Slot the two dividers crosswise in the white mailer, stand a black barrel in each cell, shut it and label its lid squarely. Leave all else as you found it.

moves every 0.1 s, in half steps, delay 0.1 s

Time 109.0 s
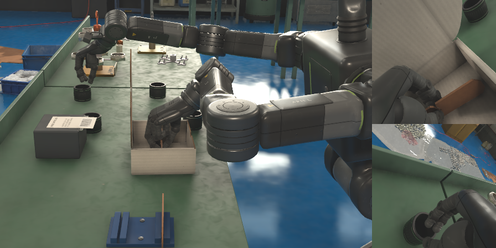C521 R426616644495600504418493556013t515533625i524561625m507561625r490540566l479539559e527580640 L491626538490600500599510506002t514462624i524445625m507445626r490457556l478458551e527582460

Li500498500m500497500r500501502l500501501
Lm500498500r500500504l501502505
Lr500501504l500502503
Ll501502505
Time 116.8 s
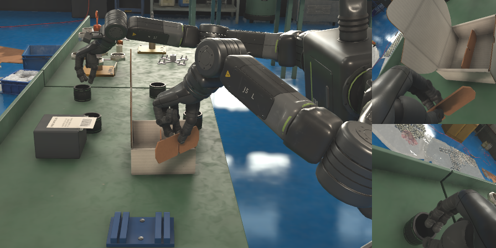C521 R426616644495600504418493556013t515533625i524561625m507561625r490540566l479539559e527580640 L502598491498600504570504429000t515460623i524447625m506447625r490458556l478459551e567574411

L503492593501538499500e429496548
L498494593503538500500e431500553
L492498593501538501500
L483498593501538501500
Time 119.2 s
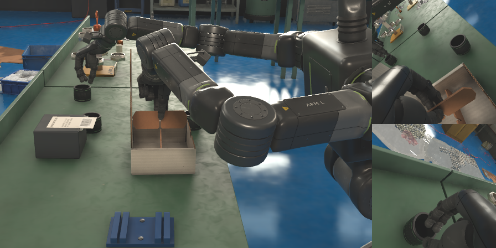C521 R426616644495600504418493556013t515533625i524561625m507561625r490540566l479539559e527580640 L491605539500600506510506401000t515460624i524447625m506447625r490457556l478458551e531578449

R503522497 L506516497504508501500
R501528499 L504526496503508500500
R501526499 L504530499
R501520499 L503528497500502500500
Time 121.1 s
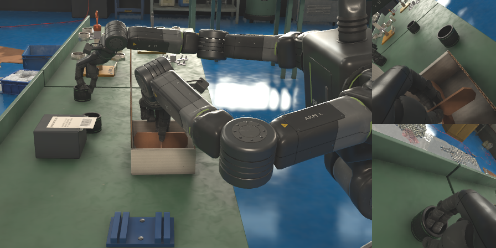C521 R426624644495600504418493556013t515533625i524561625m507561625r490540566l479539559e527584641 L491619539500600509504509400000t515460624i524447625m506447625r490457556l478458551e533587448

hold
hold
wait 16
Lt500492497i499504498m500504498
L501498499t500501500i500501500m500501500
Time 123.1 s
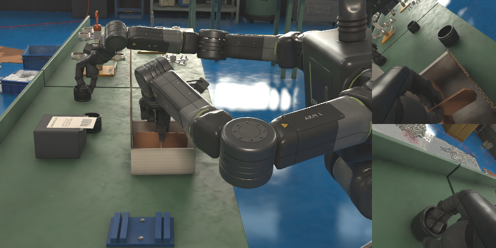C521 R426624644495600504418493556013t515533625i524561625m507561625r490540566l479539559e527584641 L491619539500600509504509400000t515460624i524447625m506447625r490457556l478458551e533587448

Li500499500m500499500
Lt500501500i500498500m500498500
Lt500502500i500497500m500497500
Lt500503500i500497500m500497500
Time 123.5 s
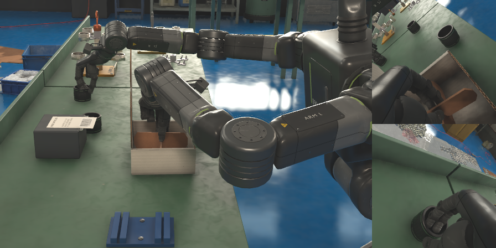C521 R426624644495600504418493556013t515533625i524561625m507561625r490540566l479539559e527584641 L491619539500600509504509400001t515462624i524445625m507445625r490457556l478458551e532587448

Lt500505500i500496500m500496500
Lt500505500
Lt500505500
hold
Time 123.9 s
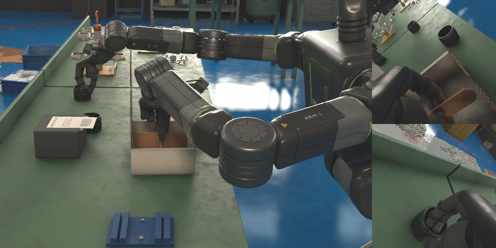C521 R426624644495600504418493556013t515533625i524561625m507561625r490540566l479539559e527584641 L491619539500600509504509400009t515466623i524441625m507441625r490457556l478458551e532587448

hold
hold
L503488497t500501501
L503472497e497482500
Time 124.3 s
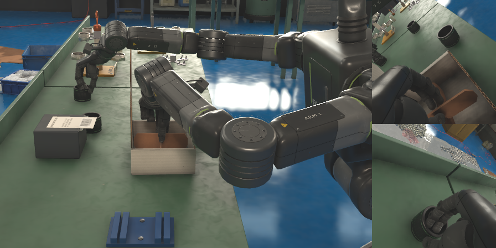C521 R426624644495600504418493556013t515533625i524561625m507561625r490540566l479539559e527584641 L491619539500600508504508400012t515468623i524441625m507441625r490457556l478458551e532587448

L503464497499500501500t500499501i500499500m500498500r500501502l500501501e496474504
L503470494492500500500t500498500r500503504l501503503e494472509
L501482493487498499500i500499500r500502506l501502505
L501494490484498499500r500500504l500501503
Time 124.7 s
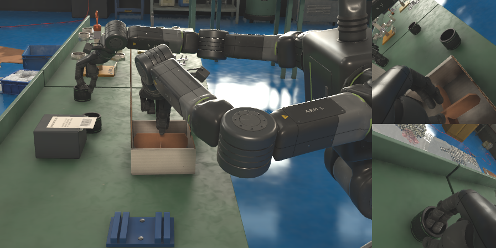C521 R426624644495600504418493556013t515533625i524561625m507561625r490540566l479539559e528584641 L492613538500600505504505400012t515467624i524440625m507439625r490459559l479461553e532583448

L500500489483498500500i500499500r500500503l500500502
L500504489484500501500r500500502l500500502
L501512493490500501500
L503520497r500500502
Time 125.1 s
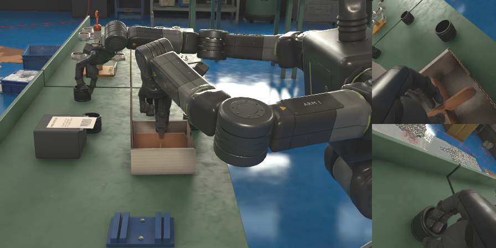C521 R426624644495600504418493556013t515533625i524561625m507561625r490540566l479539559e527584640 L491614536500600493505493400013t515467624i524439625m507439625r490459563l478461557e531579450

L503526497r500500502l500500502
L503528497
L503522497r500500502
Li499500500m499500500l501500501
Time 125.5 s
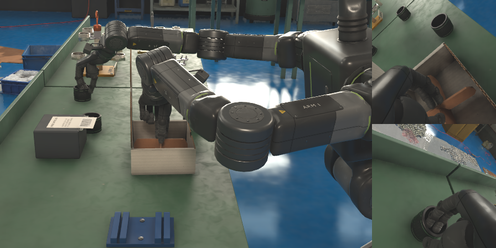C521 R426624644495600504418493556013t515533625i524561625m507561625r490540566l479539559e527584640 L491619536500600493505493400012t515467624i524440625m507439625r490459565l478461559e531581450

Li499500501
Lt500501501
Li500500501
hold
L503496497t501501500
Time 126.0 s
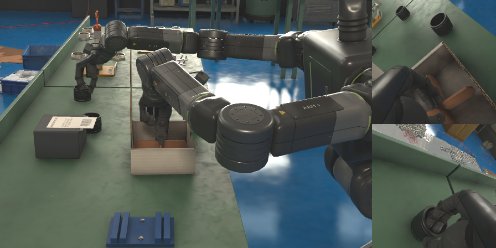C521 R426624644495600504418493556013t515533625i524561625m507561625r490540566l479539559e527584640 L491619536500600493505493400012t515467624i523439626m506439625r490459566l479461559e531581450

L504484499m501500500
L516480501506500500500i500499499
L530486504513502501500i500500499
L540498503516502501500e514516472
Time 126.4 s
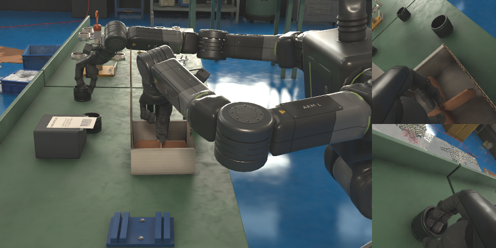C521 R426624644495600504418493556013t515533625i524561625m507561625r490540566l479539559e527584640 L492617536500600494505494400013t515467624i523439626m506439625r490459566l479461559e531581450

L541502504517502500500e515518470
L533508504514502500500
L520516503
L510522501503500500500
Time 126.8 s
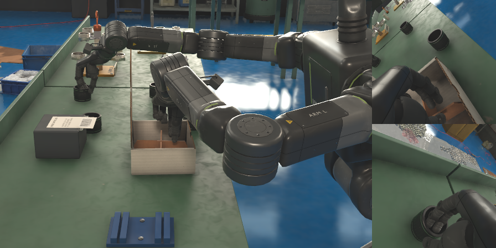C521 R426624644495600504418493556013t515533625i524561625m507561625r490540566l479539559e527584641 L500618537499600505503505400013t515468624i523439625m507439625r490459566l479461559e534585444

L506524500501500499500
L503516497
hold
L501500499
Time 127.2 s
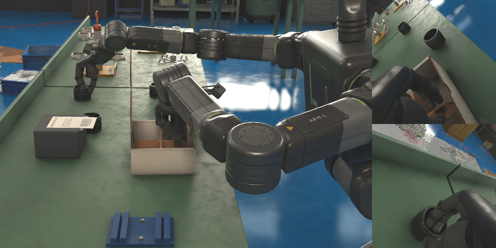C521 R426624644495600504418493556013t515533625i524561625m507561625r490540566l479539559e527584641 L501623538500600506503506400013t515468624i523439625m507439625r490459566l479461559e535588443

hold
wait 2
Lt500497500i500502500m500503500
Lt500495500i500504500m500505500
Li500504500
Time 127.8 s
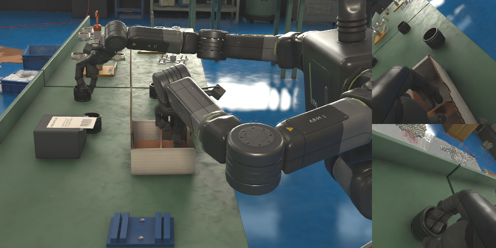C521 R426624644495600504418493556013t515533625i524561625m507561625r490540566l479539559e527584641 L501623538500600506503506400012t515467624i523440625m507440625r490459566l479461559e535588443

Lt499495500i500505500m500505500
Lt499496500i500505500m500505500
Lt500496500i500505500m500505500
Lt500499500i500501500m499501500
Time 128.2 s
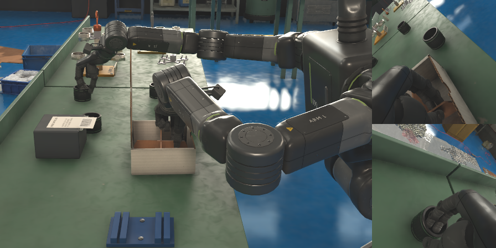C521 R426624644495600504418493556013t515533625i524561625m507561625r490540566l479539559e527584641 L501623538500600506503506400001t515462625i524445626m507446626r490459566l479461559e535588443

Lt501492497i499502499m499503498r500500498l500500499
L503500497t502485494i499505497m499506496r500500497l500500497
Lt502482493i498507497m499508496
Lt502484494m499508496r500500497l501500497
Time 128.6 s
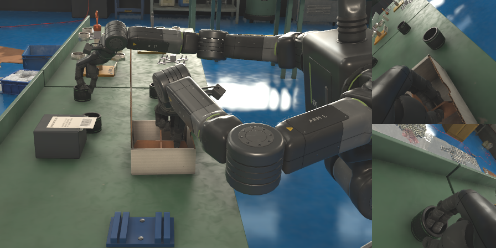C521 R426624644495600504418493556013t515533625i524561625m507561625r490540566l479539559e527584641 L501623538500600506503506400000t515460624i523446625m506447625r490459565l479461558e535588443

L501498499i498508497r500500497l501499497
Lm500509496
Lr499500497l500500498
Lt502484494l500500498
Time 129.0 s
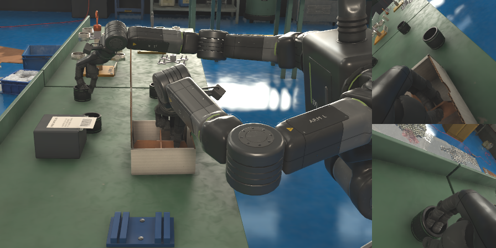C521 R426624644495600504418493556013t515533625i524561625m507561625r490540566l479539559e527584641 L501623538500600506503506400000t515460624i523446625m506447625r491459561l479460554e535588443

L503498500500498500500r500500497l500500498
L503496503500496500500
L503496506501494501500
L503498508501494501500r500499498l500499499
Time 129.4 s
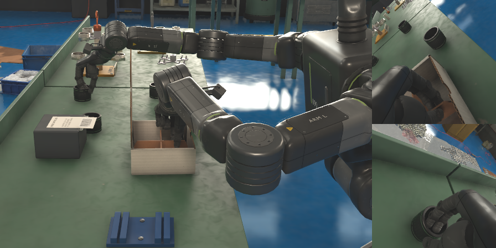C521 R426624644495600504418493556013t515533625i524561625m507561625r490540566l479539559e527584641 L501623538499600506505506400000t515460624i523446625m506447625r490459558l479460552e535588443

L501500507500494500500
L501498504500496500500
Lt501484494r499499499l500499499
hold
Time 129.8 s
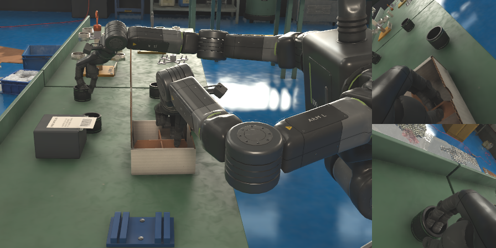C521 R426624644495600504418493556013t515533625i524561625m507561625r490540566l479539559e527584641 L501623540499600506509506401000t515460624i523446625m506447625r490459557l479459551e535588444

hold
L503498500500502500500
L503498500500506500500
L501498501
hold
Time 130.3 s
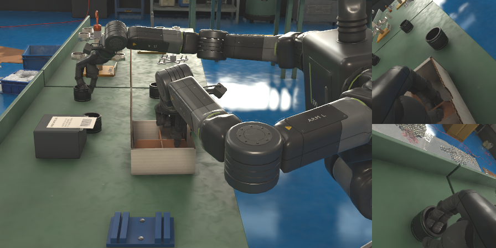C521 R426624644495600504418493556013t515533625i524561625m507561625r490540566l479539559e527584641 L501623540499600506506506400000t515460624i523446625m506447625r490458556l478458551e534588444

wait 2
R504498499t500506500i500495500m500495500 Lt500492498i499504499m500504498
Lt501500500i500501500m500501500
Rt500506500i500495500m500495500 Lt500501500i500499500m500499500
R501498499t500504500i500495500m500495500 Lt500501500i500498500m500498500
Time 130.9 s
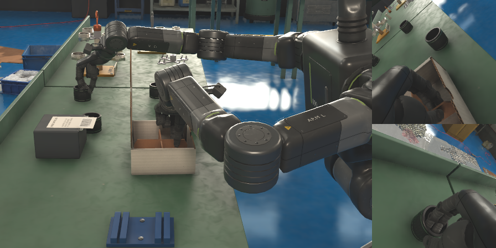C521 R426624644495600504418493556006t515537625i524557625m507558625r490540566l479539559e528584641 L501623540499600506506506400000t515461625i523446626m507447626r490458556l478458551e534588444

Rt500504498i499498499m500499499 L503498497t500501500i500497500m500497500
R503494497t501511496i498496498m499496498r500501498l500500498 L503494497t500502500i500497500m500497500
R503478497499500499500t502518493i498493497m499494496r500500497 L503480500t500505500i500495500m500494500r500500503l500501503
R510458496497498500500t502518493i498492497m499493496l501500497 L503460500r500501504
